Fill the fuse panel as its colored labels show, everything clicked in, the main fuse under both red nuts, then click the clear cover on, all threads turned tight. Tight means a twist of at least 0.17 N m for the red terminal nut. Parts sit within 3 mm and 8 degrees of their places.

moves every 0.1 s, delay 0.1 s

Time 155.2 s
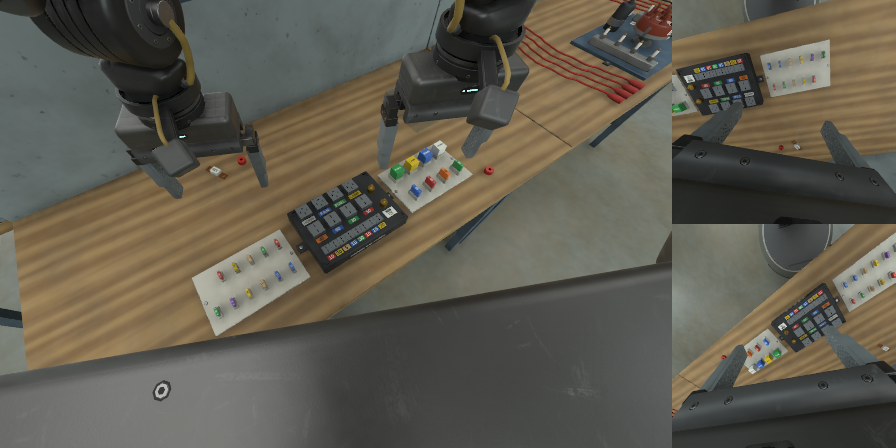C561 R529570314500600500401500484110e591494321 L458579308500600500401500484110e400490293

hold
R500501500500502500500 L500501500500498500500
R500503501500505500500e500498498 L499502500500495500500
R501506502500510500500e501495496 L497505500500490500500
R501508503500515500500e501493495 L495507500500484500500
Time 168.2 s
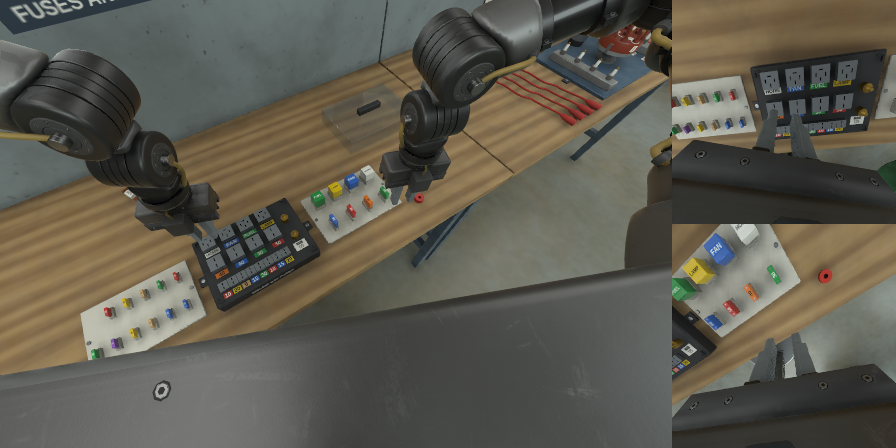C561 R534621331500600500598500521023e588525337 L435621309500600500598500521019e382521302

B500500557
L501499500 B500500553
B500500548
B500500542
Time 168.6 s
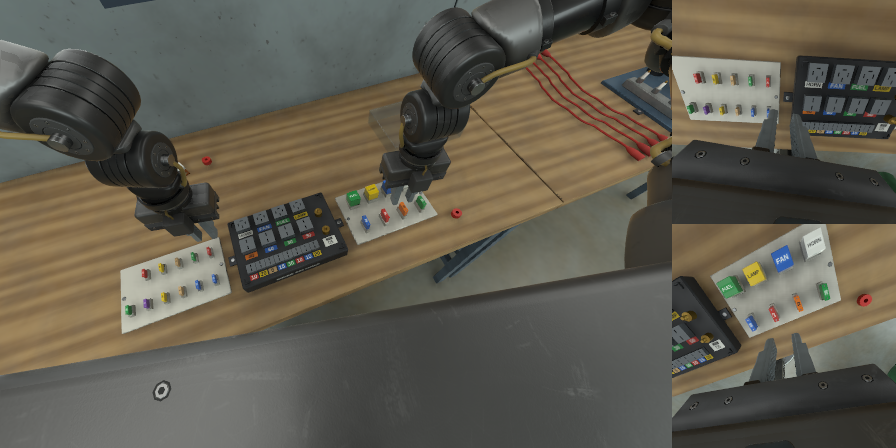C561 R534621331500600500598500521023e588525337 L435621309500600500598500521019e382521302

B500500535
R501500500 L501500500 B500500529
R502500500 B500500523
B500500516
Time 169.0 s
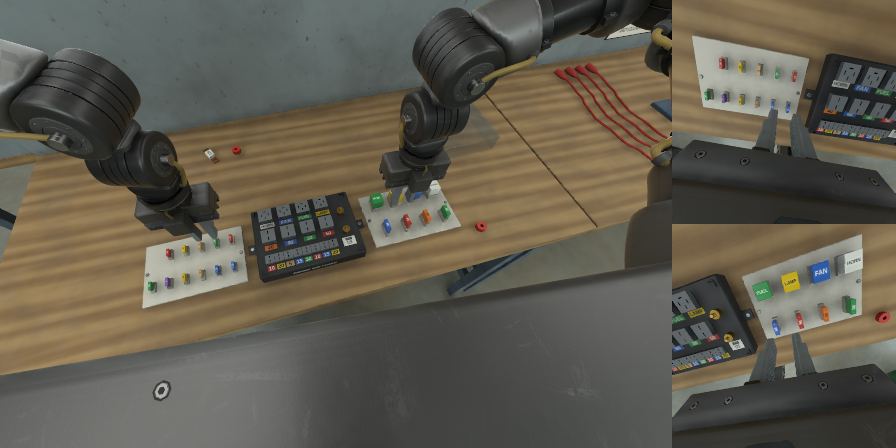C561 R534621331501600500598500521023e588525337 L435621309500600500598500521019e383521302

R501500499 L501500501 B500500509
hold
hold
hold
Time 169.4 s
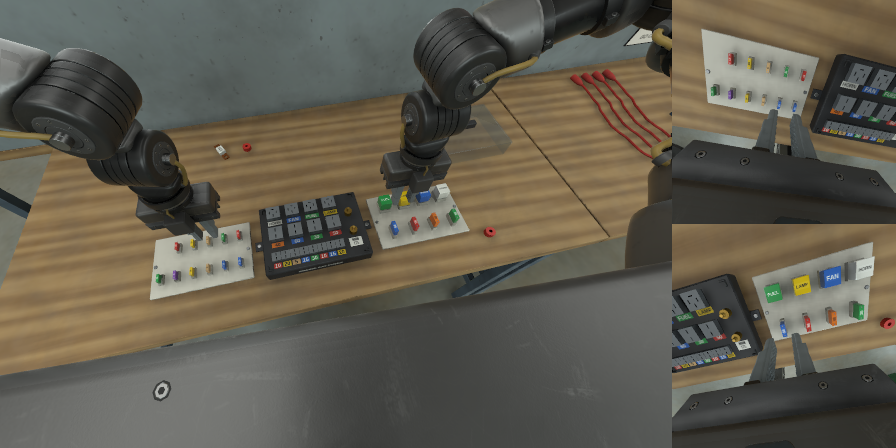C561 R534621330501600500598500521023e588525337 L435621309500600500598500521019e383521303

hold
R500499500
hold
hold
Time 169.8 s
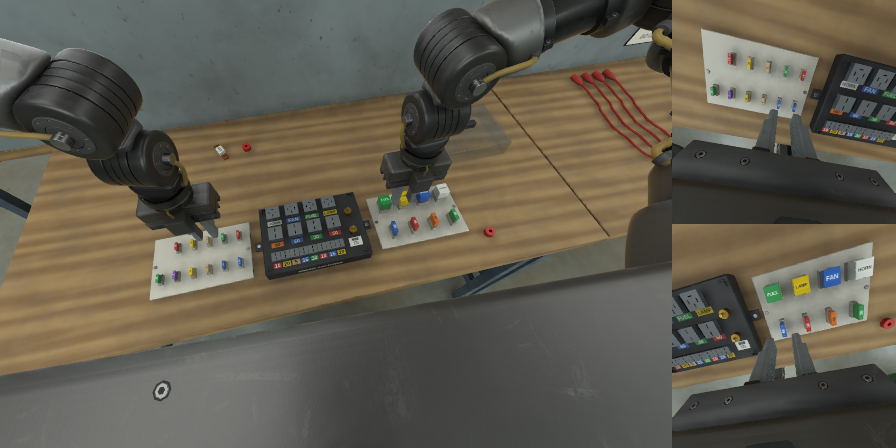C561 R534621330500600500598500521023e588525337 L435621309500600500598500521019e383521303

hold
R500508497 L500508497
R500517493500499500500 L500518494
R499529490 L499534490500499500500
R499535490500498500500 L499545487
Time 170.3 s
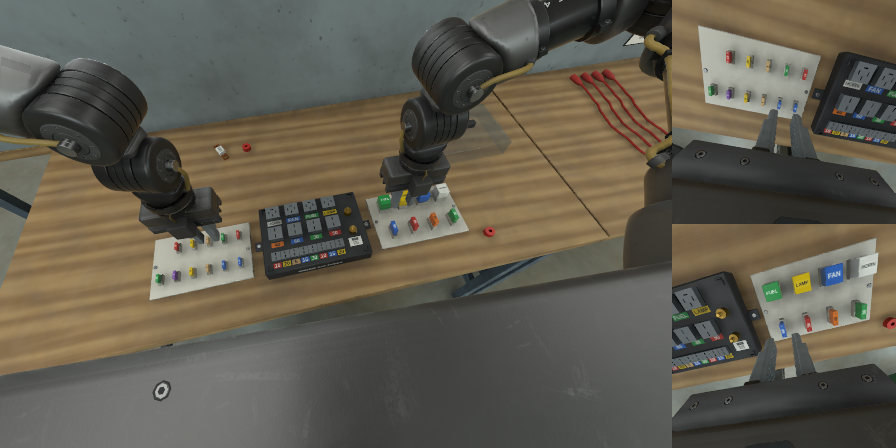C561 R534624329500600500598500521023e587528338 L435624308500600500598500521019e383524304

R499533492 L499547487500499500500
R500524496 L500540492e502536507
R500512498 L500528496e502525504
R500504499 L500518498e501516502
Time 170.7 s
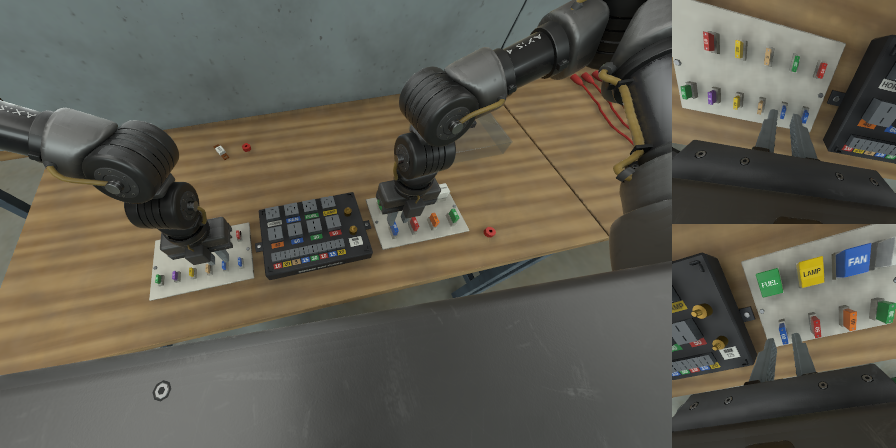C562 R534637326501600500597499523023e585538340 L435642303500600499597500523019e384540307

L500509499e501507501
hold
L500500500
L500499500500500500481
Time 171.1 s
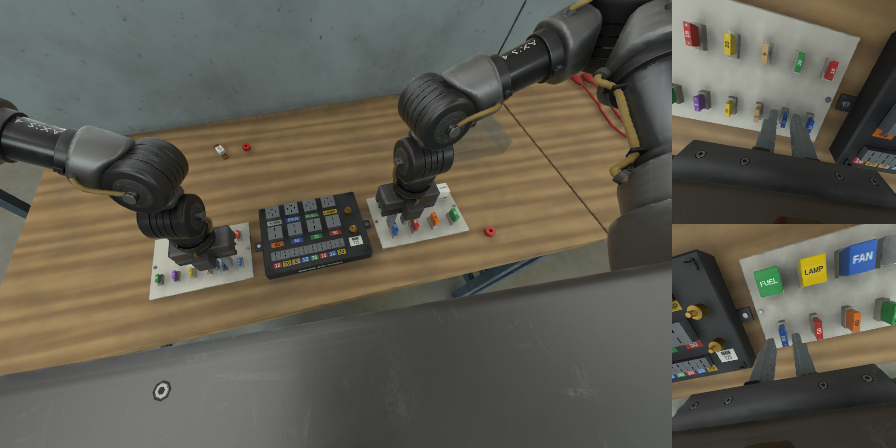C561 R534638326501600500597500523023e585539341 L435647303500600500597500523019e384544308

hold
hold
hold
L500499500
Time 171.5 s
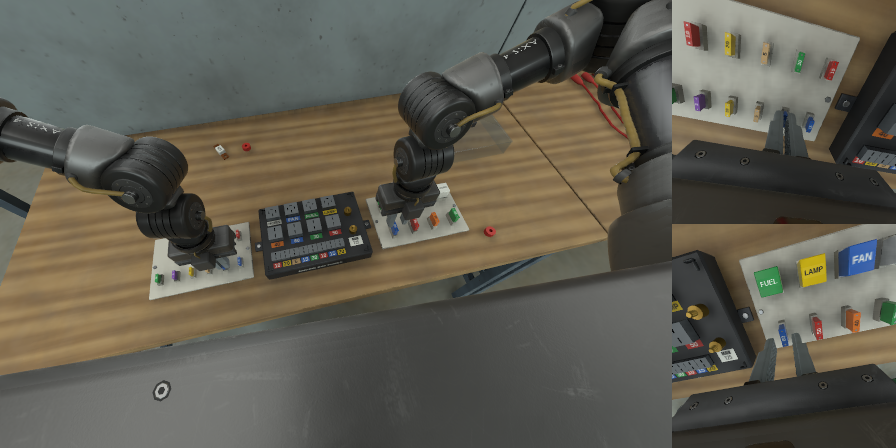C561 R534637326500600500597500523023e585539341 L434647303500600500597501523004e384544308

L500492500
L502484500
L509473501
L519466502
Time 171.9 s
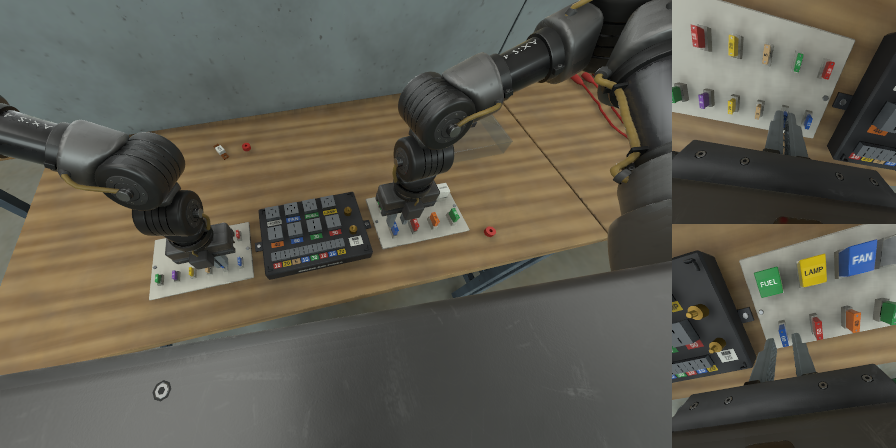C561 R534637326500600500597500523023e585539341 L435644303500600500597500523004e384541308

L534472505
L547484506e548484521
L552494507e553492522
L554497508e554496519
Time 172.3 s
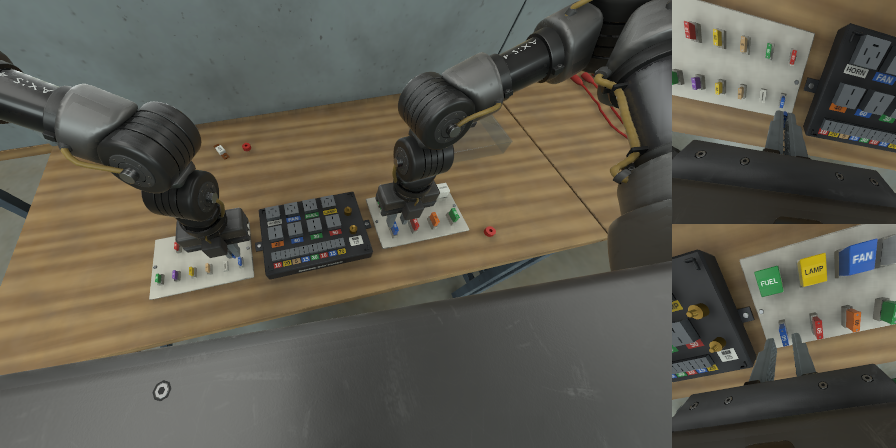C561 R534638326501600500597500523023e585539341 L447633305499600500597501523004e397532314

L553498508e553500514
L553499507e551501511
L547502506e544504508
L539507505e536508506
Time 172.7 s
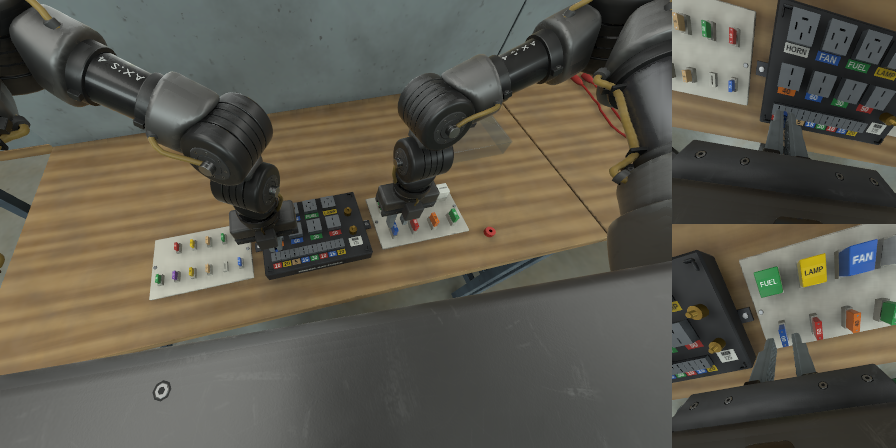C561 R534638326501600500597500523023e585539341 L470632308499600499597501523004e419531320

L524511503e522511504
L509513502e511511502
L500509500
hold
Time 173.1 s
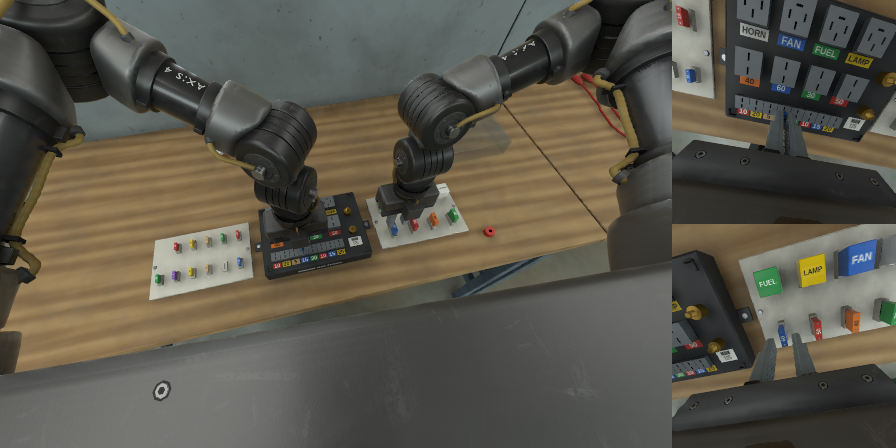C561 R534638326500600500597500523023e584539341 L480636310499600499597501523004e430535322

hold
hold
hold
hold
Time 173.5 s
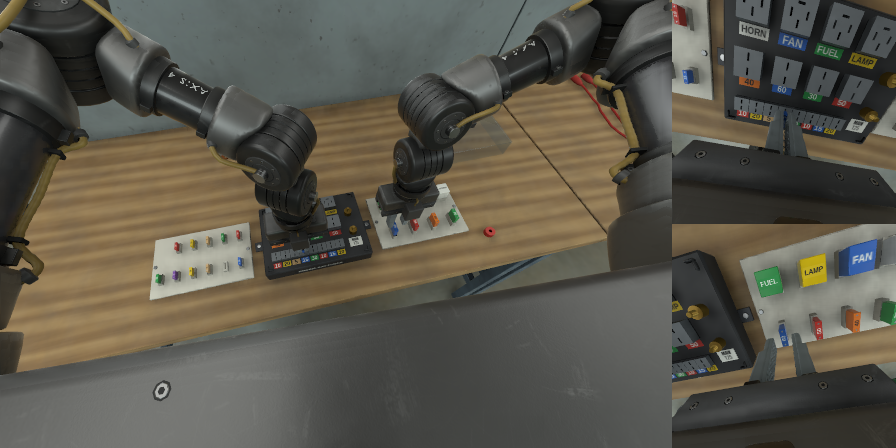C561 R534638326500600500597500523023e585539341 L480637310500600500597500523004e430536322

hold
L500501501
L501502501500499500500
L501503501
L500504500
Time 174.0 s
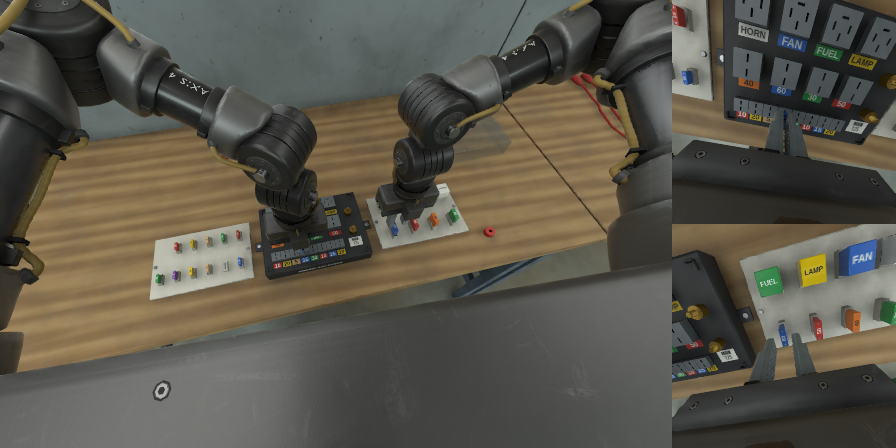C561 R534638326500600500597500523023e585539341 L480638310500600500597500523004e430536322

L500507500
L500511500
L500515500
L500517501
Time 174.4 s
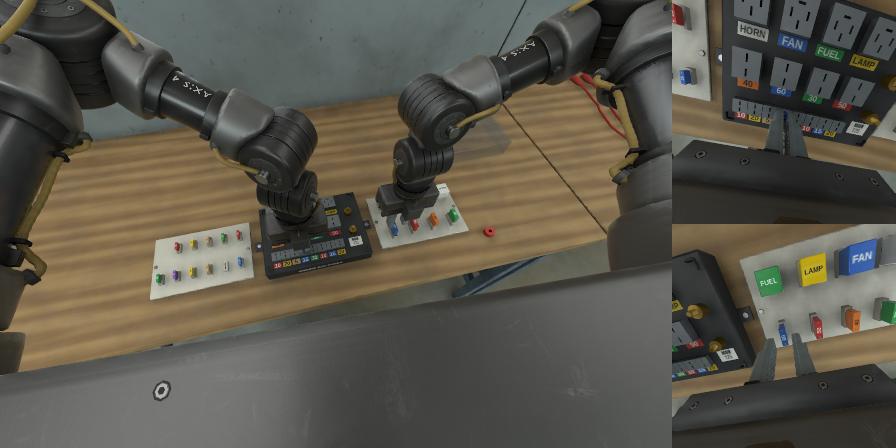C561 R534638326500600500597500523023e585540341 L480639310500600500597501523004e430537323

L500516501
hold
hold
R500504502 L500507501
R500507502 L500502501
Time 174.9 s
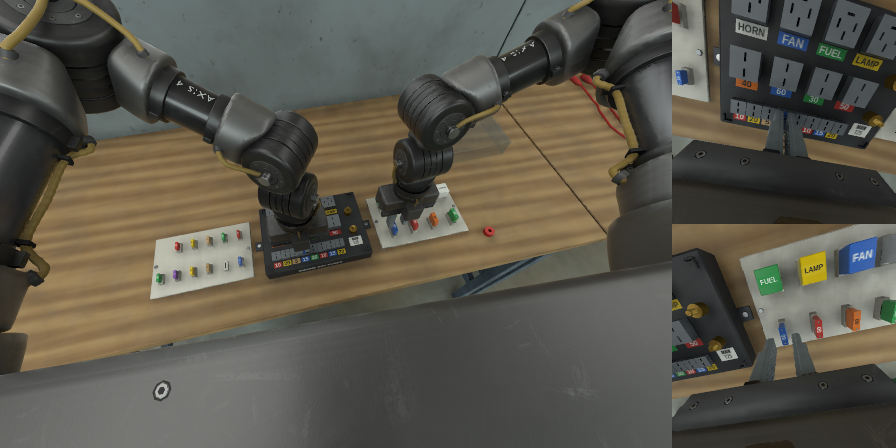C561 R534638326500600500597500523023e585540342 L480640311499600500597501523004e431539323

R500511502 L500500501
R500513501 L500498501
R500512499
R500508500
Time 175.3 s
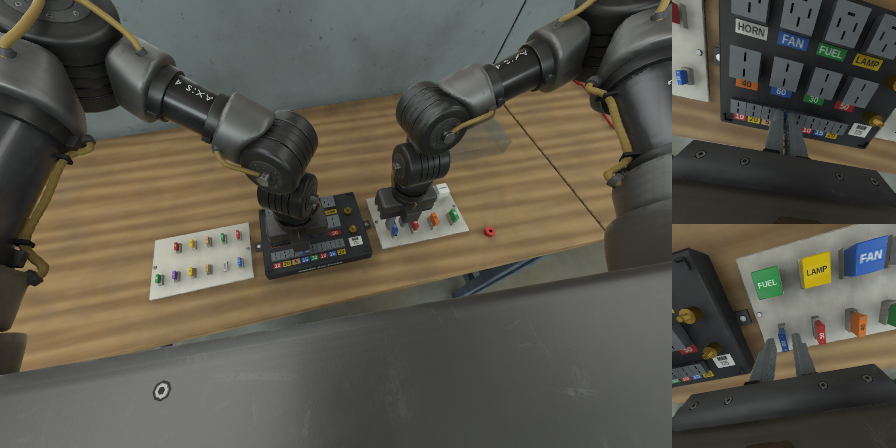C561 R534642326500600500597500523023e584543341 L480640310500600500597501523004e431538322

hold
hold
hold
R500500500500500500477 L500498501500500500510
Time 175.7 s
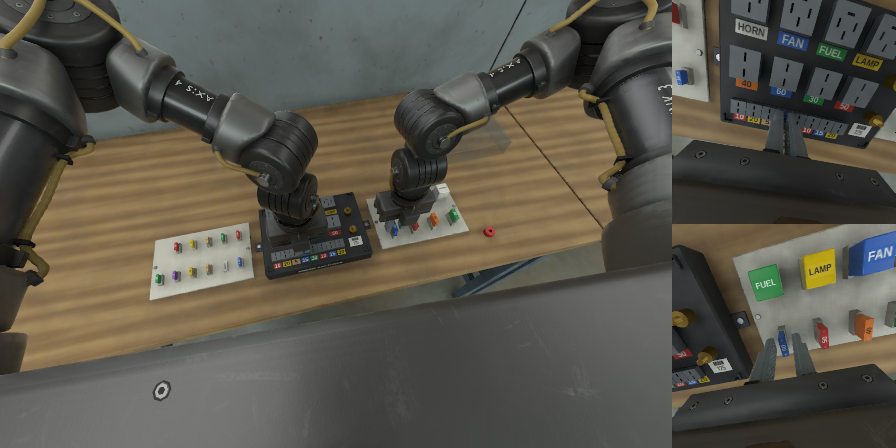C561 R534644326500600500597500523023e584545341 L480640310500600500597501523004e430538322

L500498501500500500509
hold
hold
hold
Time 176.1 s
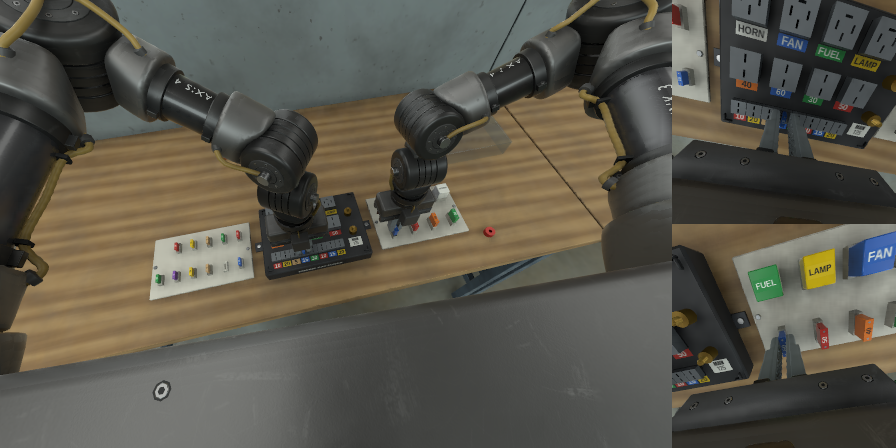C561 R534644326500600500597500523008e584545341 L480639310500600500597501523013e430538322

hold
R500496499 L500496499
R500488499e498488499 L499488499
R496475500e498475499 L490480498
R490460500 L475475496
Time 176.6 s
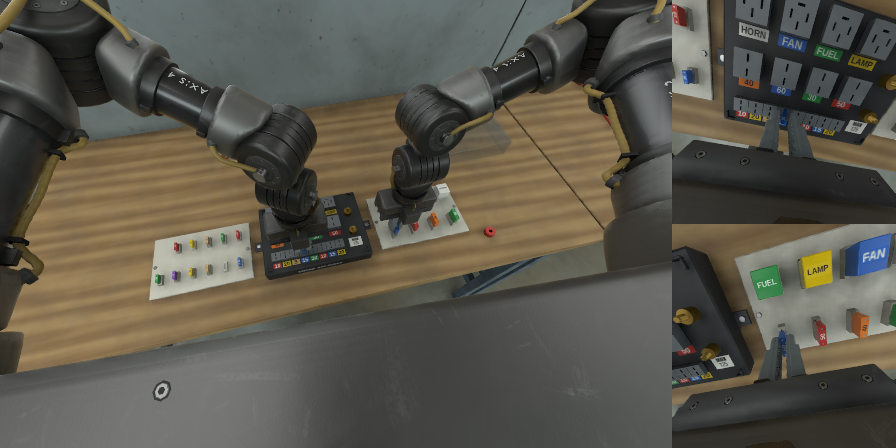C562 R534641326500600500597500523008e584543341 L480636310500600500597501523013e430536322

R477460498 L460482493500500500506
R459472497 L449496492
R446486497 L445507491e449503489
R442494498 L444510492e446505486
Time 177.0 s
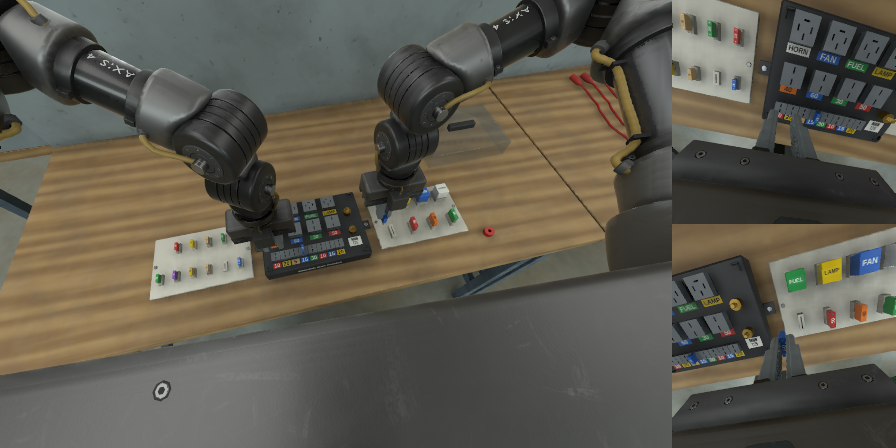C561 R522627326500600500597500523008e576531342 L463631307500600500597500524019e415531319

R442498497 L445510492e444507482
R443499496 L446510491500500500500e443509477
R443499496 L447511490e444511473
R443498497 L448510491e448509470
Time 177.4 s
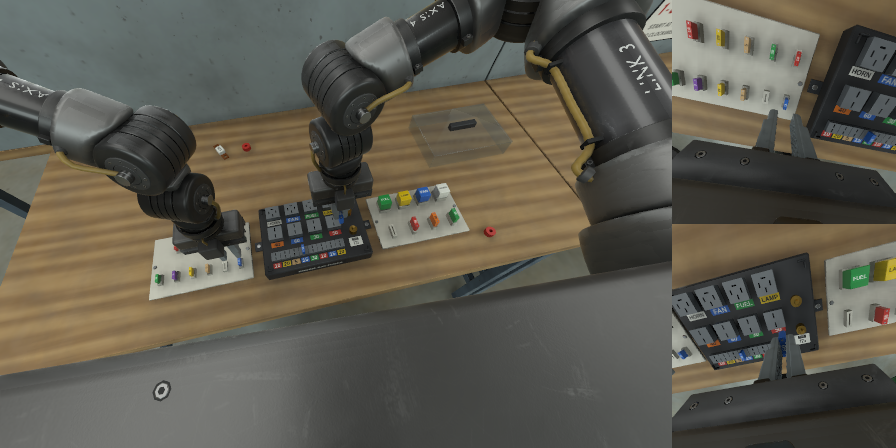C561 R498626324501600499597499523008e552530341 L440635304500600500597500523019e392533311

R446502497 L458513493
R453510497 L477516496
R467515498 L492514499
R485517500 L499506501
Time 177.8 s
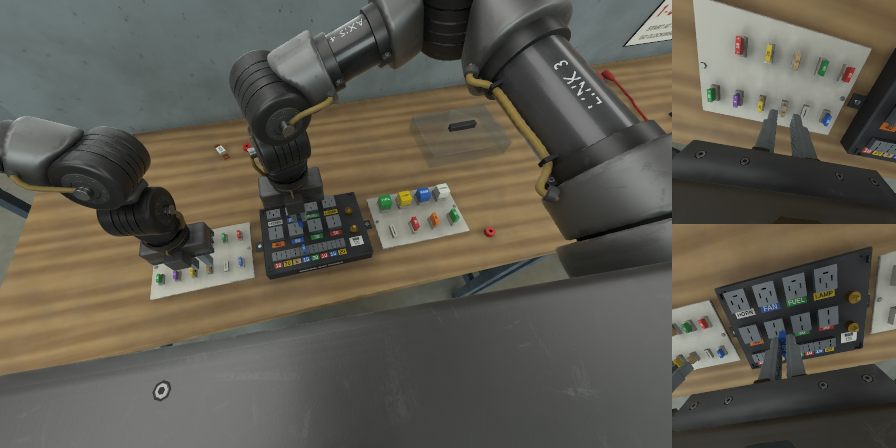C561 R477629323501600499597499523008e532532338 L426641301500600500597500523019e376538301

R498513501
hold
R501501500
hold
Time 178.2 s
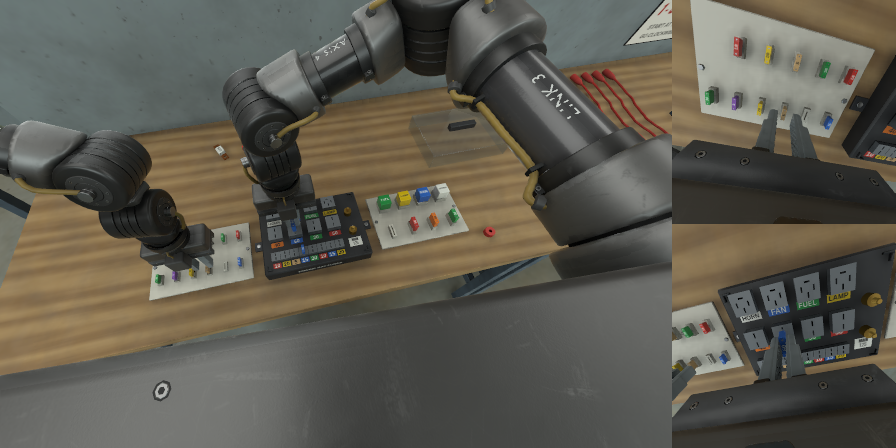C561 R474633323500600500597500523008e527537336 L425642301500600500597500523019e374540301

hold
hold
hold
hold
hold
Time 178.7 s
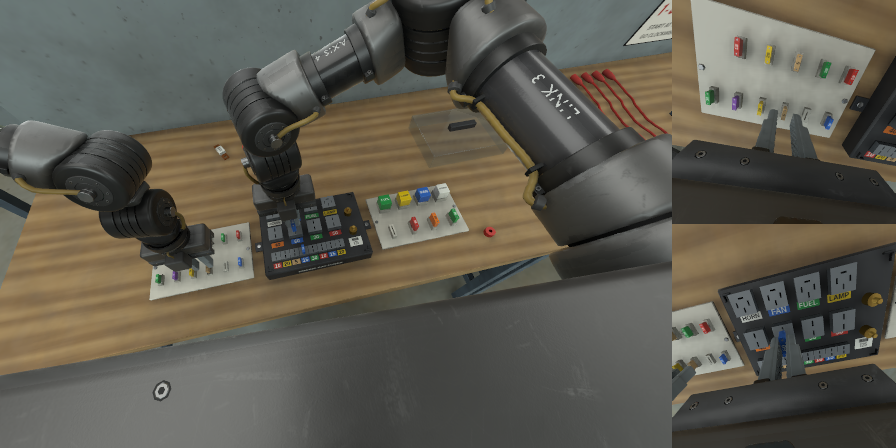C561 R475633323500600500597500523008e527537336 L426642301500600500597500523019e374540301

R500501501
R500502502
R500503501
R500504500
R500507499
